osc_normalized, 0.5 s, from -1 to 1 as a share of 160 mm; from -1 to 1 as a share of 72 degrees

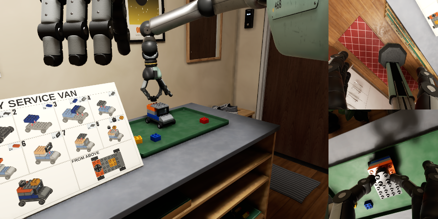R 514 -595 136, -2 -2 -100, -86 -50 3, 25, tips 0 -23 144, 23 81 144, 0 20 146, -23 84 143. L 437 206 394, 0 0 -100, 0 -100 0, 126, tips 0 76 145, 23 -74 147, 0 -74 147, -23 -74 147. Base. Camera 339 474 397, 11 -95 -29, -99 -10 -4

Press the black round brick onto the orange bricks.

[0.004, 0.018, -0.072, 0.005, 0.003, 0.001, 0.85, 0.000, 0.000, 0.000, 0.000, 0.000, 0.000, 0.000, 0.000, 0.000, 0.000, 0.000, 0.000, 0.000, 0.000, 0.000, 0.000, 0.000, 0.000, -1.00, 0.000, 0.000, 0.000, 0.000, 0.000, 0.000, 0.000, 0.000, 0.000, 0.000, 0.000, 0.000, 0.000, 0.000, 0.000]
